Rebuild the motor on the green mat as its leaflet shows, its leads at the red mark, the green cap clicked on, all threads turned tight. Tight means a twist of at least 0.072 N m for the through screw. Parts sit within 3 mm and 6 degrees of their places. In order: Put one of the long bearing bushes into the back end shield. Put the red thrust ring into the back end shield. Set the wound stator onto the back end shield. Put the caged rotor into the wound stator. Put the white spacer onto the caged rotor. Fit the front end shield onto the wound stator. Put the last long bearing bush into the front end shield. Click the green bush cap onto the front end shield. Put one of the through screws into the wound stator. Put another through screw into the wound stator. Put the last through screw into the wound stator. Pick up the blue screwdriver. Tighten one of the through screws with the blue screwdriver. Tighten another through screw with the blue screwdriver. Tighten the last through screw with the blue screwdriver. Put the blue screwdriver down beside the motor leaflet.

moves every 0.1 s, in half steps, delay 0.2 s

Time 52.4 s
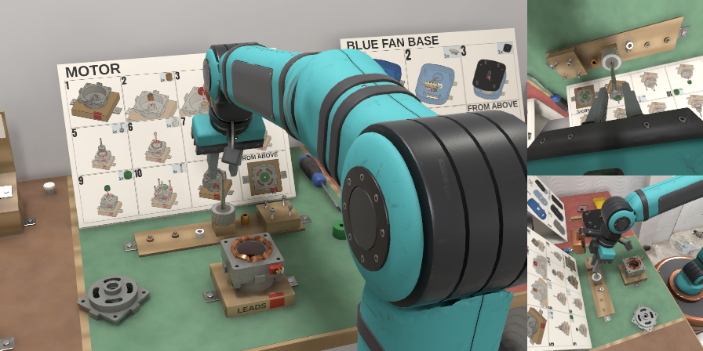C529 R486636490488592537404500471026

R501504498
hold
R501500498498500499474
hold
hold
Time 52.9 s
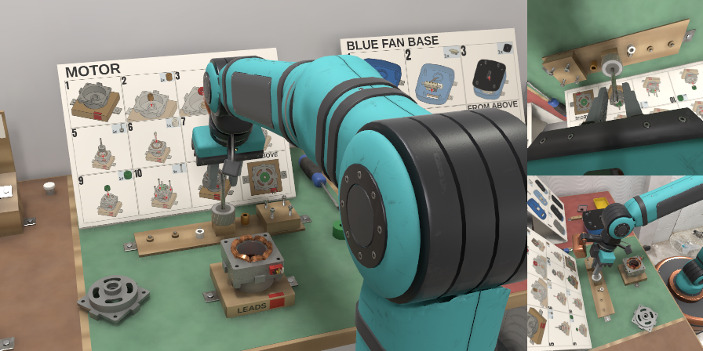C529 R486639490488592537404500471022

hold
R500494497
R500482497
R500464497
R503440492
R507424480
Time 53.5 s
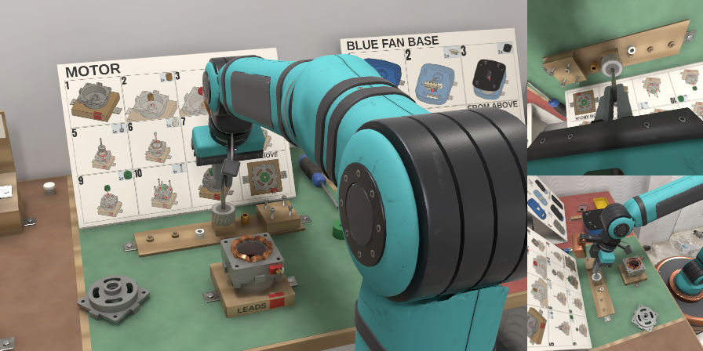C529 R486638490489593536404500471007

R516418455
R523418428503500500500
R530424405
R534434393
R536452387
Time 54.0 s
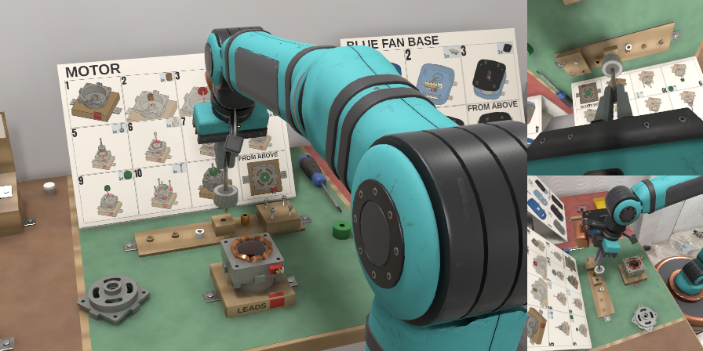C529 R488624483489592536404500471007

R537470386
R537486386
R536500390
R530504408
R523506432
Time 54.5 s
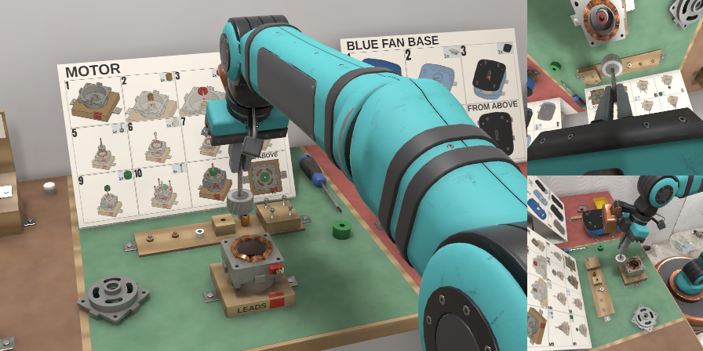C529 R495617460489592537404500471007

R513502462
R506500482
hold
hold
R502510497
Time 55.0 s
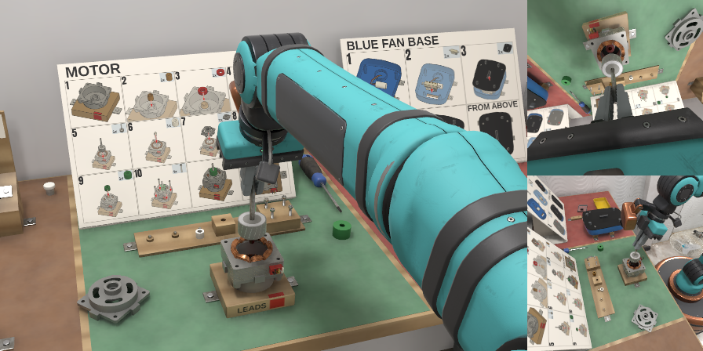C529 R499618449489592537404500471007

R502526497
R502538497499500502500
R500540497
R501542498
R501546498
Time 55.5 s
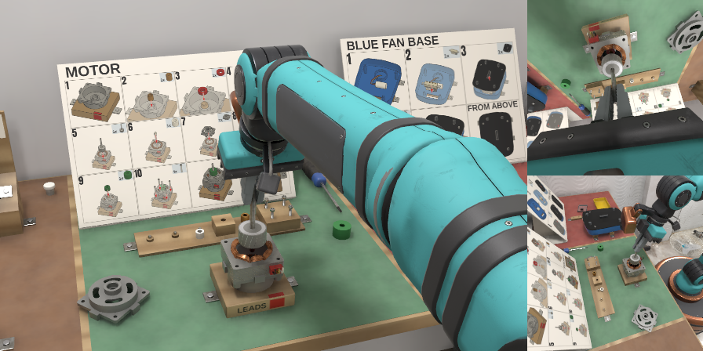C529 R499624449488592537404500471007

R501544498
R500536497
R500522497
hold
R502500497
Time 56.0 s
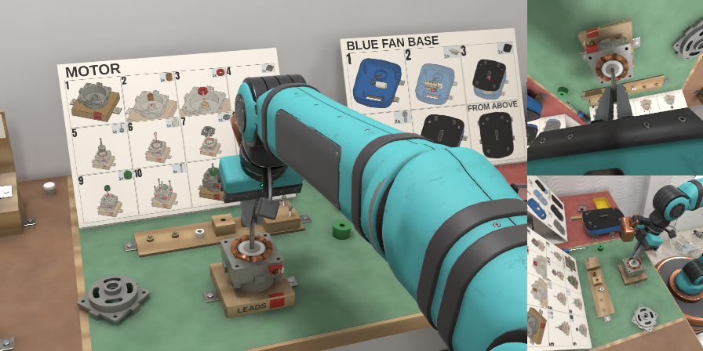C529 R499632449488592536404500471007

hold
hold
R501500498498500499514
hold
hold
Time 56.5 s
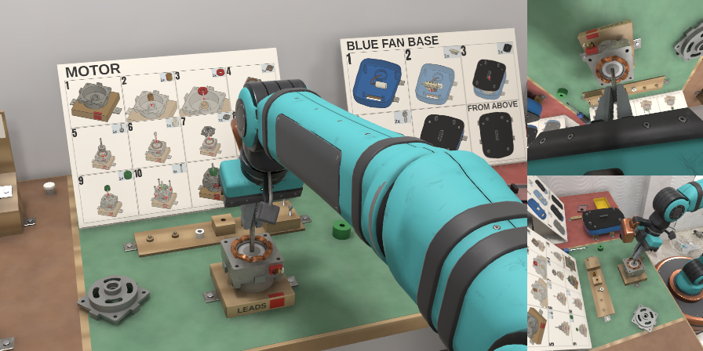C529 R499633449488592537404500471007

hold
hold
hold
R501488498
R501468498
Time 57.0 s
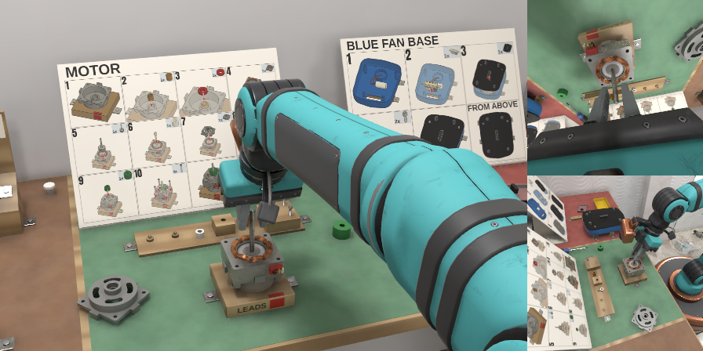C529 R499633449489593536404500471021

R498444503
R492424511502504501500
R482430524502508501500
R472452541502510501500
R461492556500510500500
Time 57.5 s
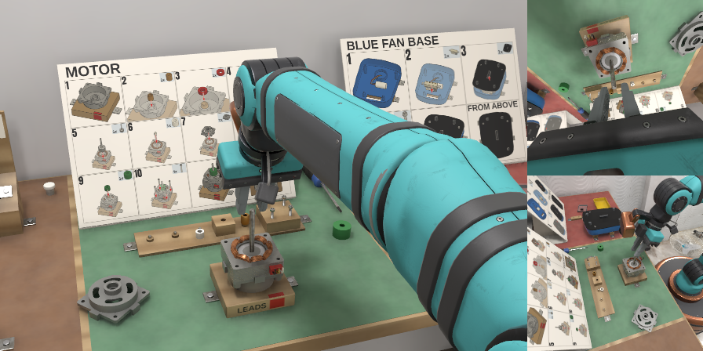C529 R498623451489592537404500472021

R455532568500512500500
R450566575500514500500
R450586575500516500500
R448596574503516500500
R449600572503518500500
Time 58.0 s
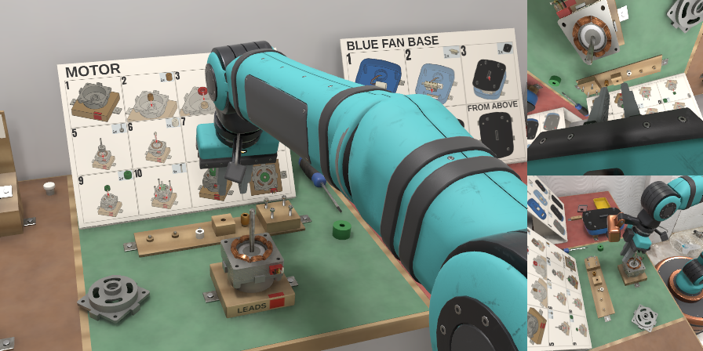C529 R489629465493593537402500481021

R451600570502516501500
R452598572502516501500
R458586564502514501500
R466568550500512500500
R477544531500508500500
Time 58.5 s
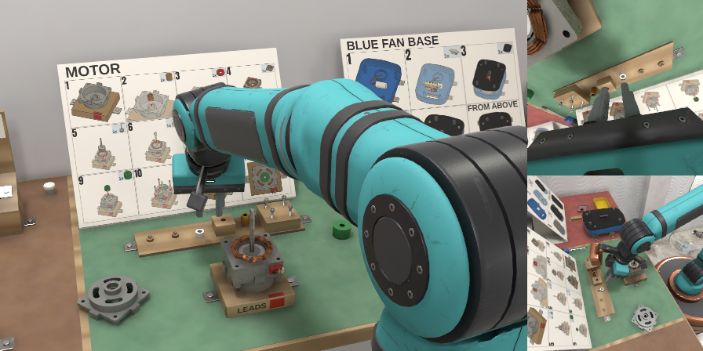C529 R479650480497592538400500493021

R489522515
hold
hold
hold
R500514500
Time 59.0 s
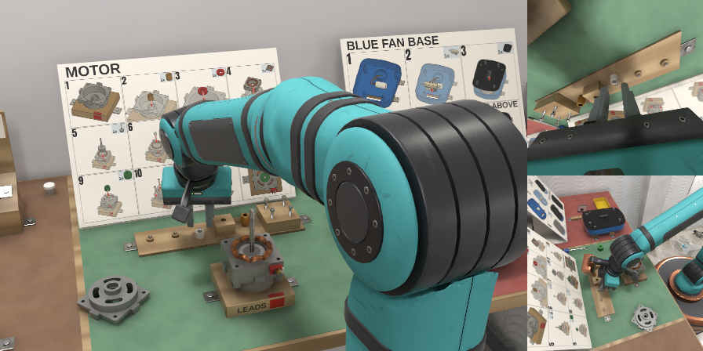C529 R476656484498592538400500496021

R499528502
R499534502
R500524500
R501512498
hold
hold
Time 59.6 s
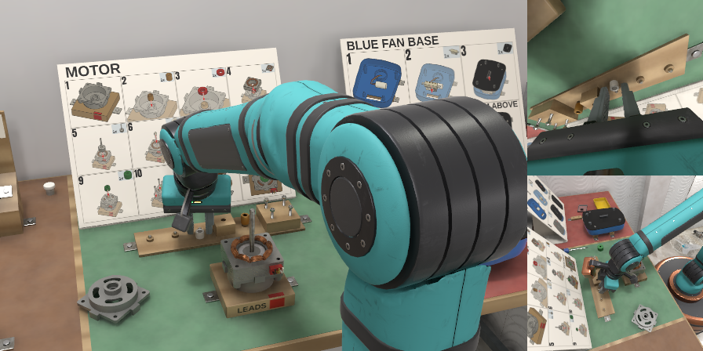C529 R476660484498592538400500496021

R501498498500500500478
hold
hold
hold
R500496497
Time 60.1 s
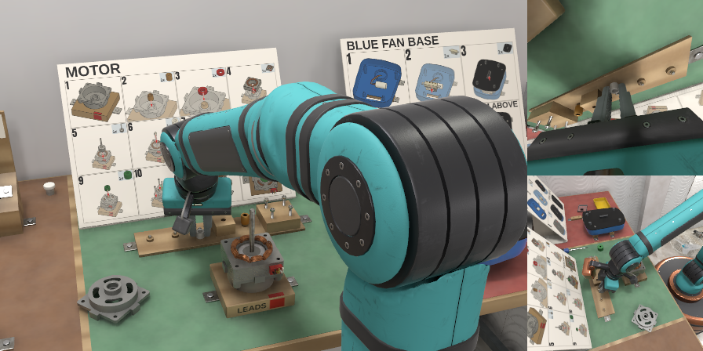C529 R476661484498592538400500496013

R500482497
R501466496
R507442488502496501500
R516424475502490501500
R532410454500486500500
R544406433500484500500
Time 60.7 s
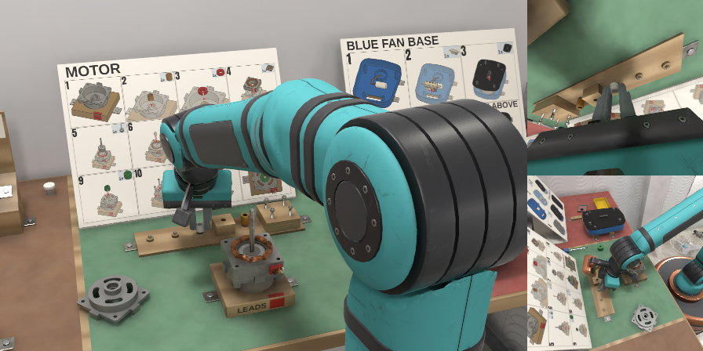C529 R477654483498592538400500494013

R555406419500484500500
R557408413500482500500
R558408411500482500500
R557410413498482499500
R558416411498482499500
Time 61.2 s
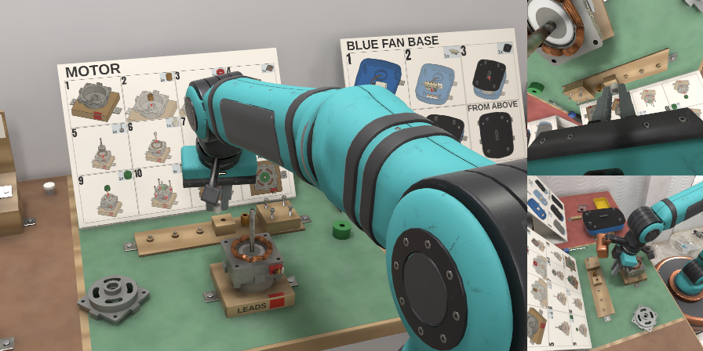C529 R487635468493592538402500482013

R558428414500484500500
R551450424500486500500
R539470440500490500500
R524488463
hold
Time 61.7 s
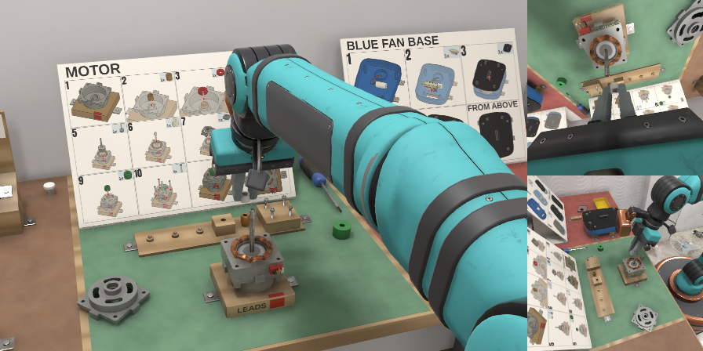C529 R497622451488592537404500472013

R505498494
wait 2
R501508498
R501518498
R501530498
R500536497
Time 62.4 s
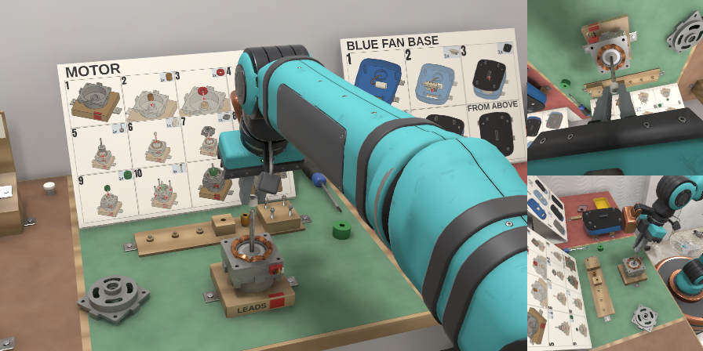C529 R499622449488592537404500471013

R500546497
R501556498
R501562498
R501564498
R501554498
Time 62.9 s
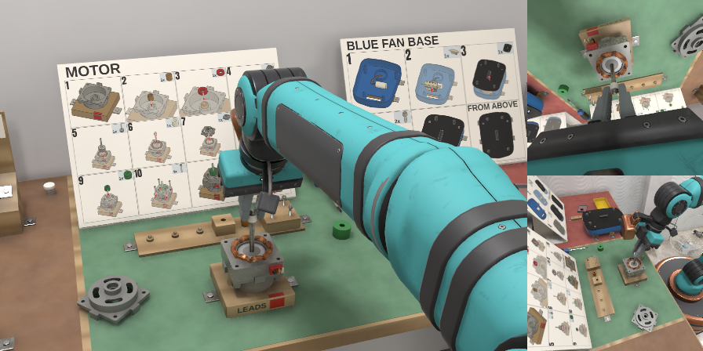C529 R499632449488592537404500471013

R501542498
R501532498
R501524498
R501516498
hold
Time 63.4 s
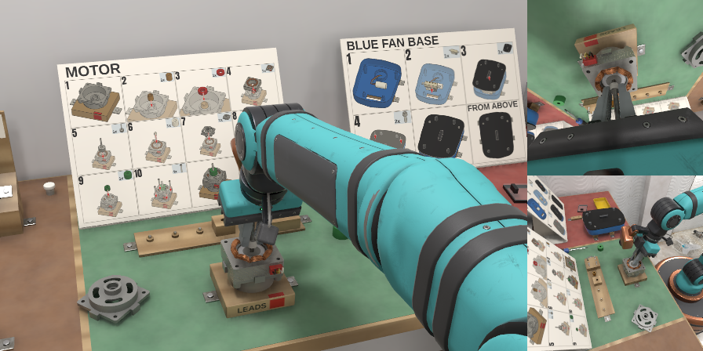C529 R499642449488592537404500471013

hold
hold
R500502497500500500510
R500502497500500500508
hold
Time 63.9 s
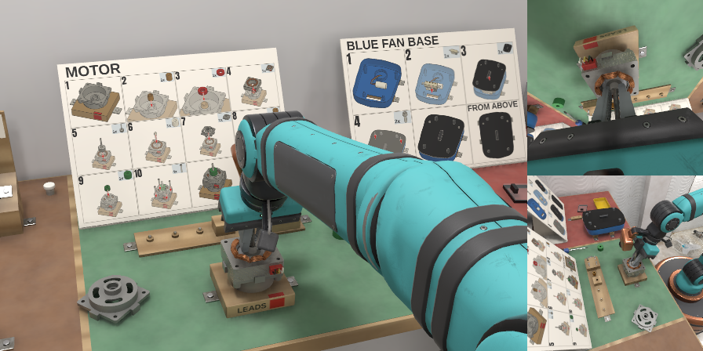C529 R499643449488592537404500471021

R501498498
R501486498
R501464498
R501440498
R501420498
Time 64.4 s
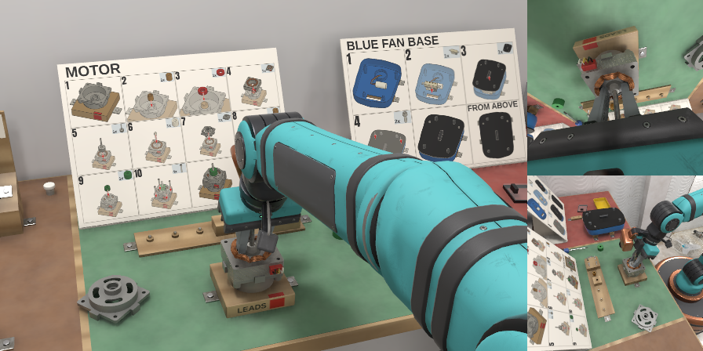C529 R499642449488592537404500471021

R501412498
R501414498
R488422496500498500500
R469432495498496499500
R443454490498492499519
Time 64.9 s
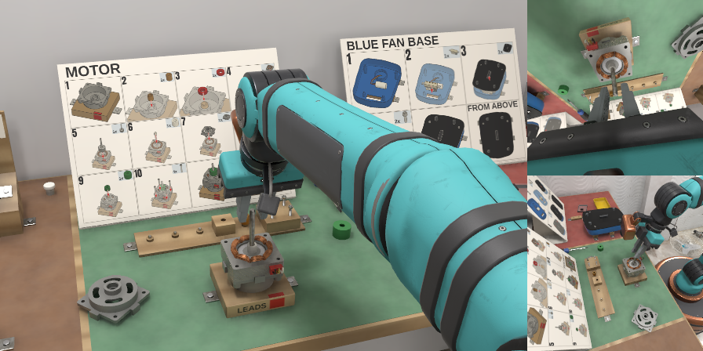C529 R499626449488592537404500470021

R423480486498492499500
R407512484498490499500
R397540481497490500500
R390562481499488502500
R385576480499488502500
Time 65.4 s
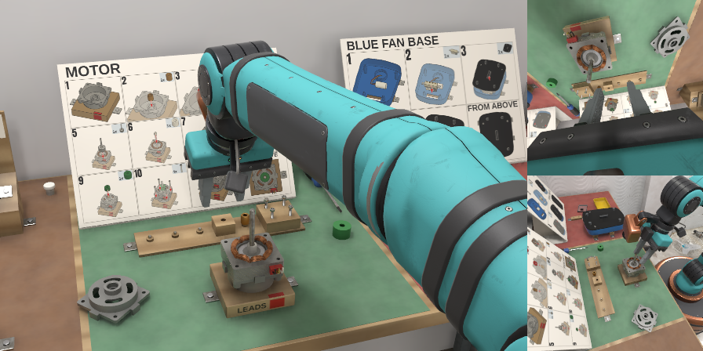C529 R484623447488593535406501465040

R388584480499488502500
R388586480497488500500
R391588479497488500500
R393584481497488500500
R404576482499490502500
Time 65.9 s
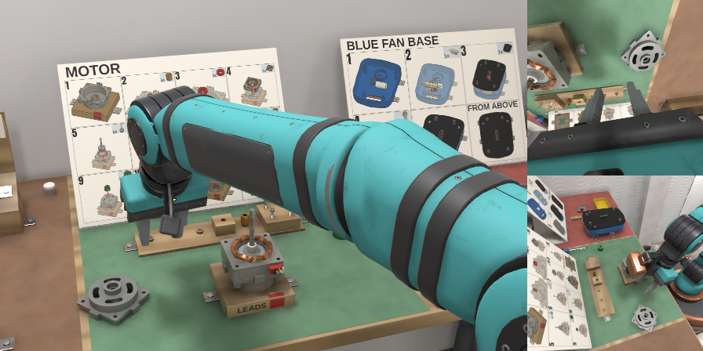C529 R461639444485593533409501458040

R423560486499492502500
R450538490
R475518494
hold
R500500497
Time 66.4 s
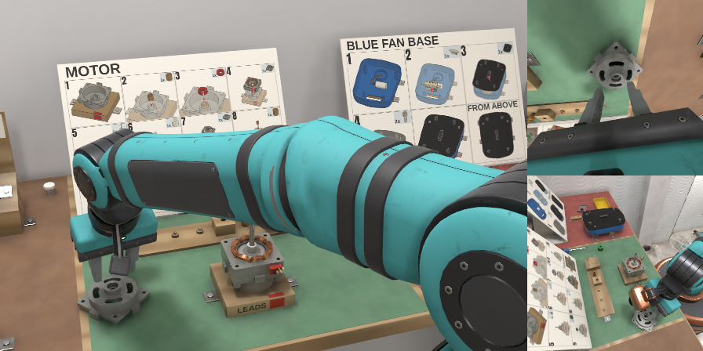C529 R446651441484593531412500453040

hold
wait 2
R502514501500498500500
R502530501
R500534500
R500526500
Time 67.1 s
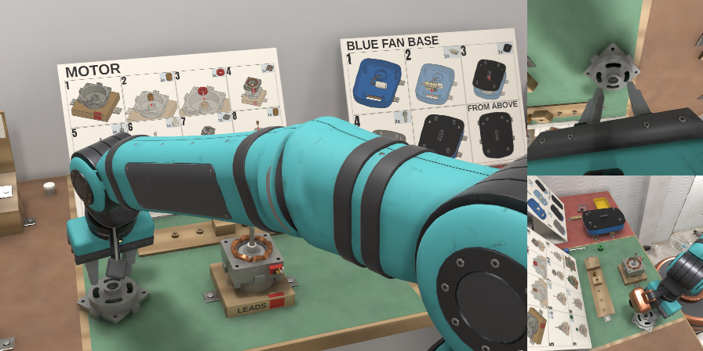C529 R445652441483593531412500453040

R501512498
hold
hold
R501498498500500500460
hold
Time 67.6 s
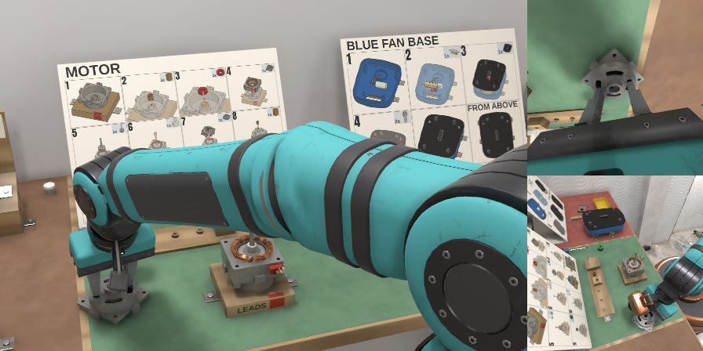C529 R445657441483593531412500452040

hold
hold
R500496500
R503482500500504500500
R506462499500508500500
R526436499502518501500
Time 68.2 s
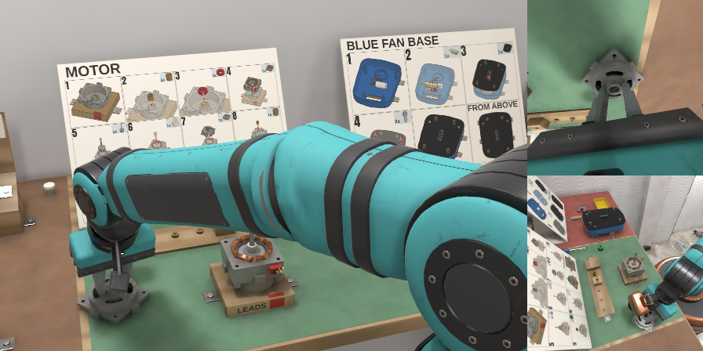C529 R445657441483594531412500452025

R548416498502526501500
R577406497500534500500
R594404497500538500500
R604404497501540498500
R607406497501540498500
